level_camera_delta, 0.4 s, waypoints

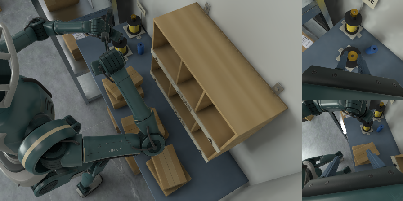R -155 740 513, -25 82 51, 90 0 44, 82. L -145 924 819, 30 82 49, 85 0 -53, 29. Base. Camera 1053, 2 90 44, 100 -2 0

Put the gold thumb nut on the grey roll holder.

R500500500 L500511500500500500471 B500500500
